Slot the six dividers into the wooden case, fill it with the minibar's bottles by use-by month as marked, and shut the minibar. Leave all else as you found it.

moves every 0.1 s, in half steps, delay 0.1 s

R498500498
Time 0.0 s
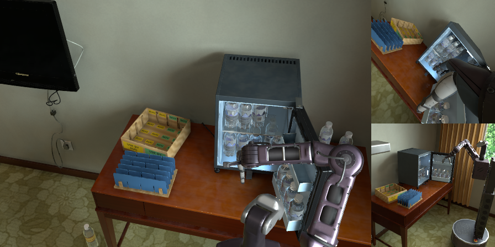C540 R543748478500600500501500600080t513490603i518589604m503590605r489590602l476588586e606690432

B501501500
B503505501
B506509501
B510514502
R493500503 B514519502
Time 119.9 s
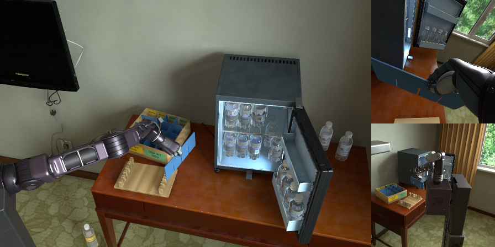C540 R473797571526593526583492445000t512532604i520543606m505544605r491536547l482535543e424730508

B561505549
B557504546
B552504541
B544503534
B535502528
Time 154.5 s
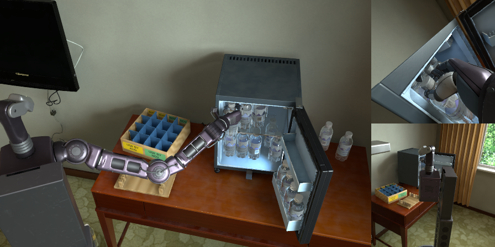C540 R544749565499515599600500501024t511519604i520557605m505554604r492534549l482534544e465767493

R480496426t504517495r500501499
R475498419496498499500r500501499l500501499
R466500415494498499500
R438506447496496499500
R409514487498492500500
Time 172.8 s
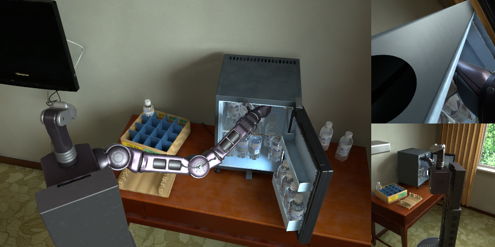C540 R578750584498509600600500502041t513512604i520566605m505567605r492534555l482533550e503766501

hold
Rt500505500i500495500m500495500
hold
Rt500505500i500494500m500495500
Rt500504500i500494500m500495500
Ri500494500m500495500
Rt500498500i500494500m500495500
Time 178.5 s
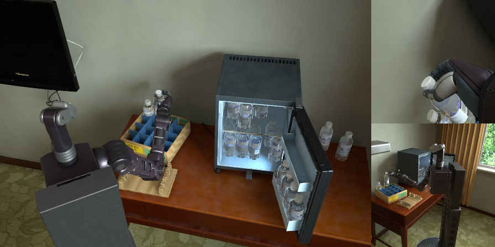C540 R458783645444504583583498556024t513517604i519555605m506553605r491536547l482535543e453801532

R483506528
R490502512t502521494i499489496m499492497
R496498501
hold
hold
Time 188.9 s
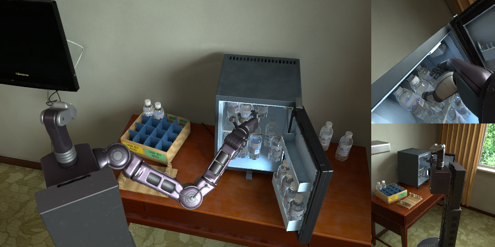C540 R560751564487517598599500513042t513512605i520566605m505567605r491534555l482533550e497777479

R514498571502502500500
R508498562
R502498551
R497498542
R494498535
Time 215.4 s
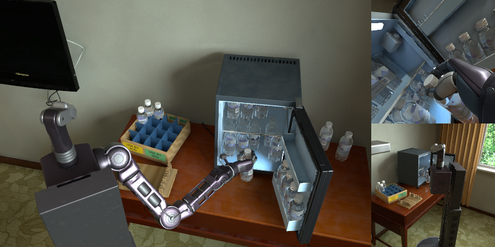C540 R553792545516511598599500484020t512522604i520556606m505554605r492535547l482535543e473797462

R391478520502468498500
R387478521502474498500
R387476521502480498500
R388476526502486500500
R391476532504490501500
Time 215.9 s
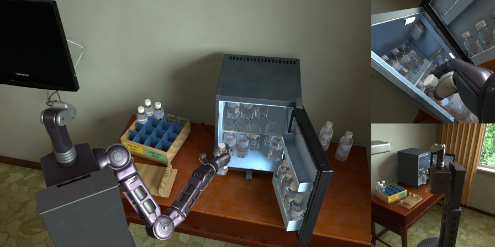C540 R527787549498510600600500502020t512522604i520556606m505554605r492535547l482535543e463798453

R397478547504490499500
R408480566502488498500e474536544
R425486583502484498500
R443490596502480498500
R454494604502476500500
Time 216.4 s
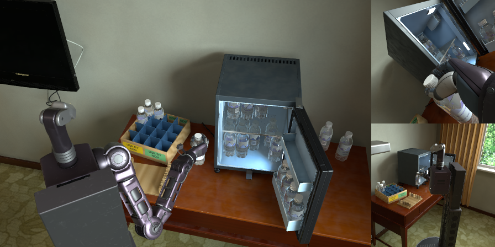C540 R503783568485507599599500515020t512522604i520556606m505554605r492535547l482535543e458807466

R458494604502476500500
R458494604502478498500
R458492606502478498500
R460492607502478500500
R460494605502478500500e543480580
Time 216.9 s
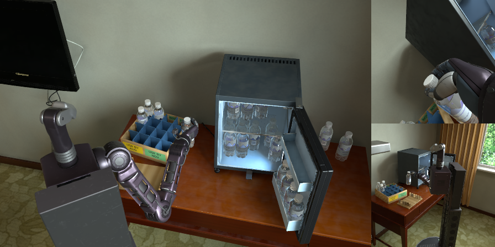C540 R493782592468505594595499532020t512522604i520556606m505554605r492535547l482535543e466808487

R460494605502476498500e545472581
R462494605502476498500e541468582
R462494605502478500500e536462587
R460494603502480500500e532456585
R462498593502484498500
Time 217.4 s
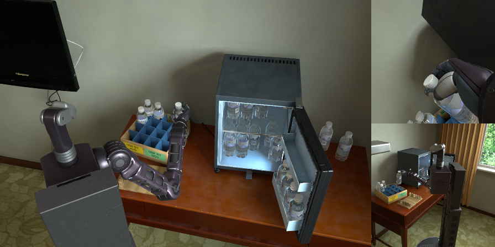C540 R481781623447503585585498553020t512522604i520556606m505554605r492535547l482535543e475799509

R465504577500490498500
R467508561
R471508552
R475510542
R478508533500500500500
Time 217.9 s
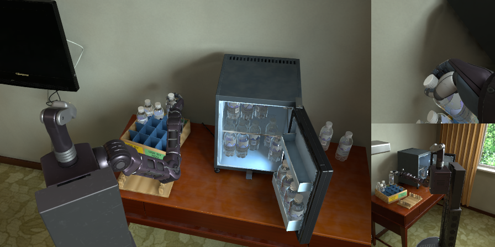C540 R474783638444503582582497557020t512522604i520556606m505554605r492535547l482535543e471796524

R486504520
R492500509
hold
hold
hold
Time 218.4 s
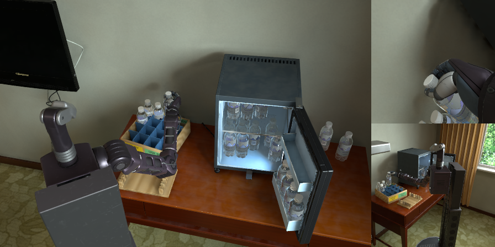C540 R471785642443503582582497557020t512522604i520556606m505554605r492535547l482535543e470795527

Rt505518494m500492497r500501500
R499496496
hold
R499496496
hold
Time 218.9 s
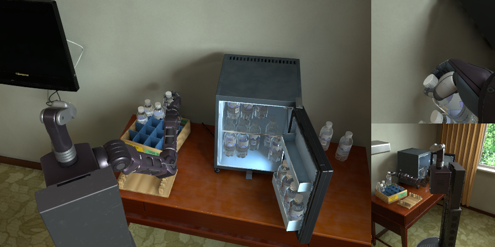C540 R471785642443503582582497557020t514522604i520556606m506554605r492536547l482535543e470795527

hold
Rt502518495i499488496m499493497
hold
hold
R498498500
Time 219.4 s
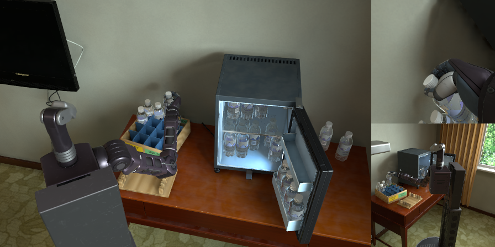C540 R471785642443503582582497557020t512522604i520555605m505554605r492536547l482535543e470795527

R497500504
R497502504
R499502504
R499502504
R498502502
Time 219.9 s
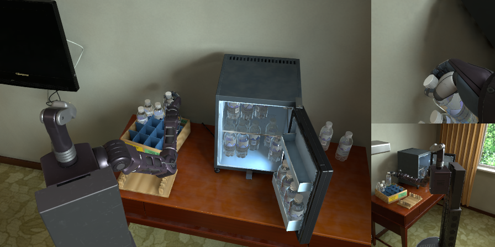C540 R472786643443503582582497557020t512521604i520555605m505554605r492536547l482535543e470794528

R498506498
R499508494
R499508492
R499508492
R499506492
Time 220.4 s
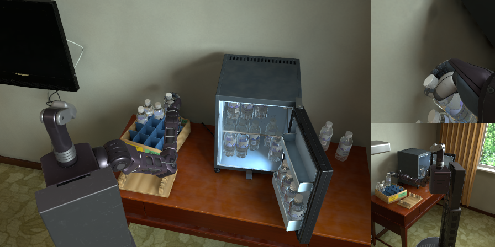C540 R472788643443503582582497557020t512521604i520555605m505554605r492536547l482535543e470795527

R499506494
R499504496
hold
hold
hold
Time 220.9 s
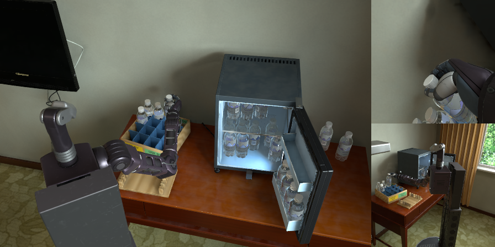C540 R472790642443503582582497557020t512521604i520555605m505554605r492536547l482535543e470795527

R493510505497500495500
R486526512493500493500
R488544512493500493500
R493552505
R496556499498500498500
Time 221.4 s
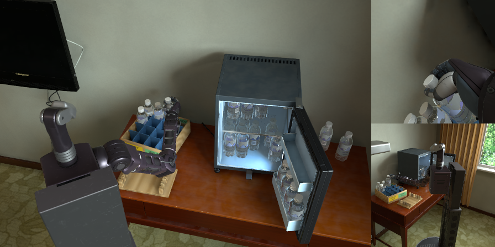C540 R470799645444509582582496557020t513521604i520555605m505553604r492536547l482535543e468795529

R498554498
R498542498
R499528496
R499512496
hold
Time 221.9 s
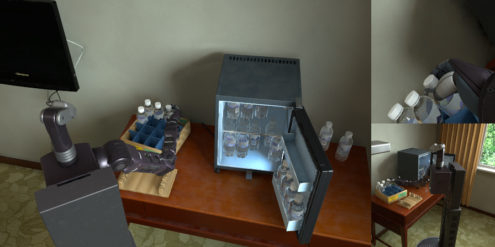C540 R470809644444509582582496557020t513521604i520555605m505553604r492536547l482535543e467794530

hold
R498496498
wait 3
Re493504503
hold
hold
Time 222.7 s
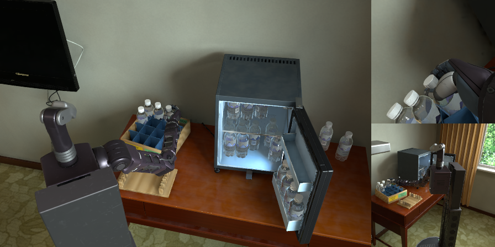C540 R470809645444509582582496557020t513521604i520555605m505553604r492536547l482535543e467795530

R498496498i498489497m500494498
R498498498t502509498i499495499m500497499e493504503
Rt500499500i501500500m500501500
Rt500498500i501502500m500502500
Rt500496500i500504500m500504500
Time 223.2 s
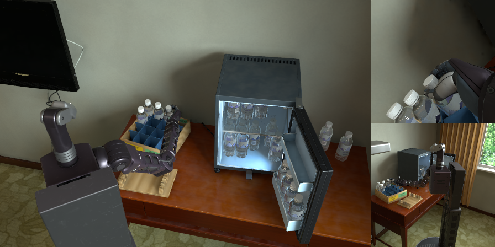C540 R470809645444509582582496557025t512519604i521557606m505556605r492536547l482535543e466795531

Rt501491500i500510500m500511500r500500501l500500501
Rt500493500i499509500m500512500r500499503l500499502
Rt500496500m500511500l500498505
Ri500501500m500503500r500499505
Rm500499500l500500503
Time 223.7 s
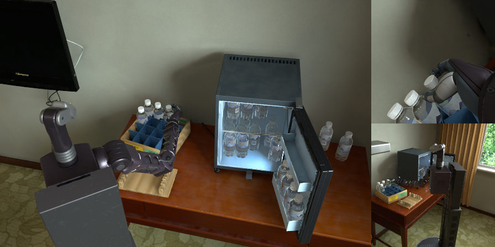C540 R470809644444509582582496557043t513512604i520566606m505569605r492534552l482533547e466795531

Rt500501500r500500503l501500501
Rl501500501
R498498498r500500502l500500501
R501492492l500500502
R506484487
R511472482r500499501
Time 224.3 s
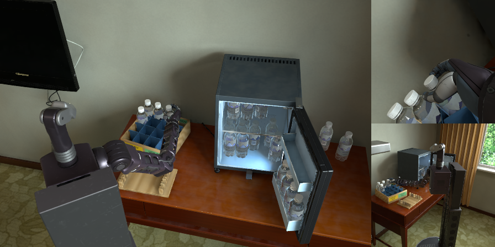C540 R470808644444510582582496557041t513512604i520566606m505567605r492534555l482533550e467796529

R514462476
R518446463500502500500
R525434445502506500500
R529446424502512500500
R532472404502520500500
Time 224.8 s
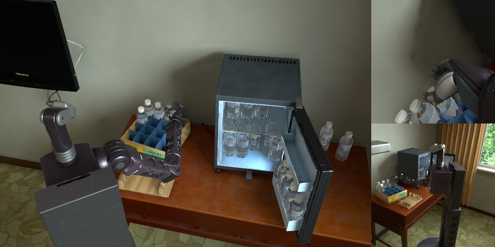C540 R477795632447509585585496553041t513512604i520566606m505567605r492534556l482533550e476796516

R532492392502528500500
R535498390502530502500e455550405
R535502388502530502500e451542407
R535502390502530500500e446534412
R535502390502530500500e445528416
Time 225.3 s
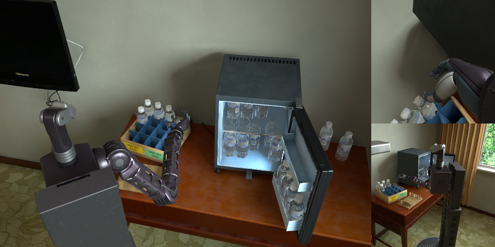C540 R486794607468508594594497533041t513512604i520566606m505567605r492534556l482533550e466808491

R534502392504526501500e453516417
R536502393504522501500e466504415
R539502391502518500500
R540500393502514502500
R544500396502510502500
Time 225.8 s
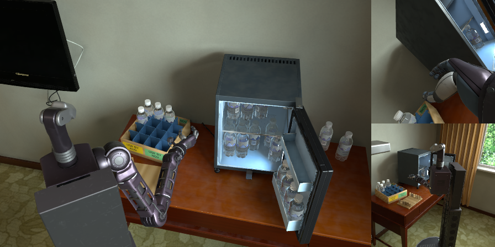C540 R498794576488507599599497512041t513512604i520566606m505567605r492534556l482533550e458808468

R551500399502510500500
R560502407502510500500
R574504421502510500500
R586504435502514502500
R597506454502516502500
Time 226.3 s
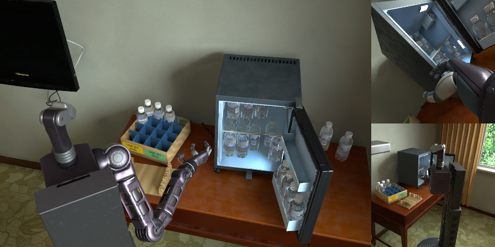C540 R514794555496506600600498504041t513512604i520566606m505567605r492534556l482533550e459800452

R603508469502518500500
R605510479502520500500
R604510483502522500500
R587508486500518502500
R567506489500514502500
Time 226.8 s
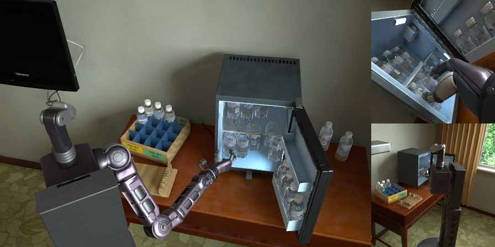C540 R541797547512504599599499488041t513512604i520566606m505567605r492534556l482533550e468799458

R539502494
R514500498500504500500
hold
R498500502
hold
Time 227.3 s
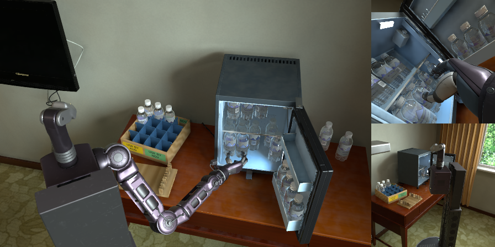C540 R549797546517504599599500483041t513512604i520566606m505567605r492534556l482533550e470798461

R502500502498502500500
R522498504498508500500
R538496513496512499500
R536498541496512499500
R526498565e525508569
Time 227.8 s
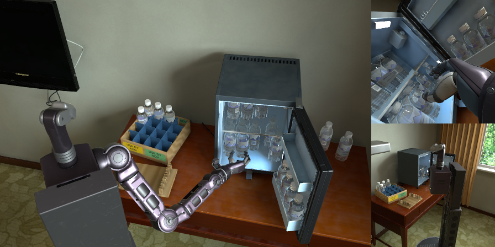C540 R556797549523506597597499477041t513512604i520566606m505567605r492534556l482533550e473800468

R515498578
R511498581
R507498580
R507498580
R506498570
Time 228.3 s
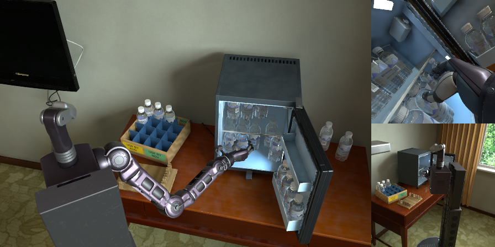C540 R559797568524506597597499476041t513512604i520566606m505567605r492534556l482533550e477801487

R506498558
R506498546
R506498537
R503498521
hold
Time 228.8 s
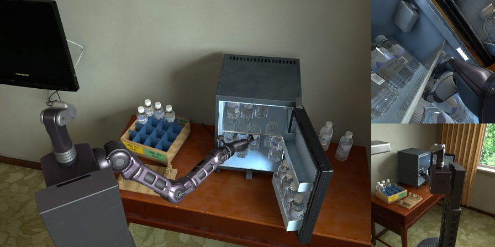C540 R561797581524506597597499476041t513512604i520566606m505567605r492534556l482533550e479799499

hold
hold
hold
hold
R498502502
hold
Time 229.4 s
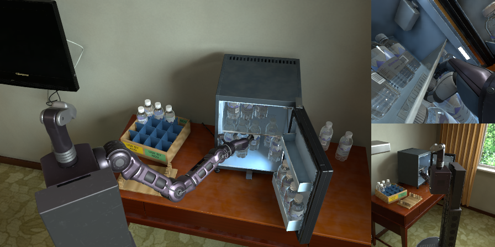C540 R562797581524506597597499476041t513512604i520566606m505567605r492534556l482533550e479799499

hold
hold
Rt500505500i500494499m501495500
R496498501
Ri500495500m500495500
Rt500504500i500496500m500495500
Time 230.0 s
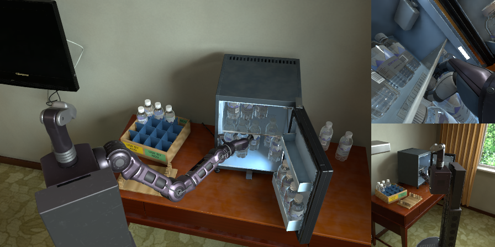C540 R561798581524506597597499476033t513516604i520561605m506563605r492534556l482533550e479799500

R498498500i500496500m500495500
Rt500504500i499500500m500495500
Rt500499500m500495500
Rm500495500
Rt500505499i500497499m500499499
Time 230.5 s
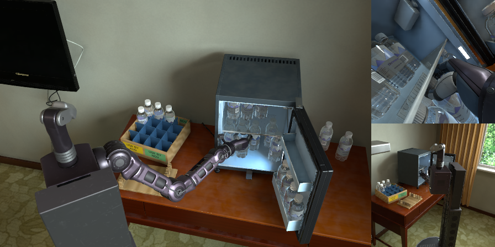C540 R561797581524506597597499476028t512517605i519560605m506555606r492534556l482533550e479799500

Rt501513497i500494499m500497498r500500498l500500498
Rt502520495i500492498m499494497r500500497l501500498
Rt502519495i499491498m499492497l501500498
R497498495m499491497r500500498l501500498
R497492483i499490498r500500498
